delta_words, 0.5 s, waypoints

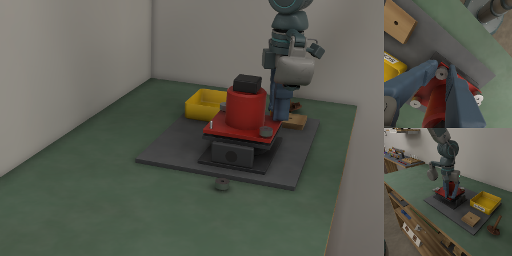R 199 400 1138, 0 100 0, 6 0 -100, 24. Camera 488, 1 36 93, 100 -4 0

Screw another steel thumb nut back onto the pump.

R right 1 near 3 ccw 6 open 10
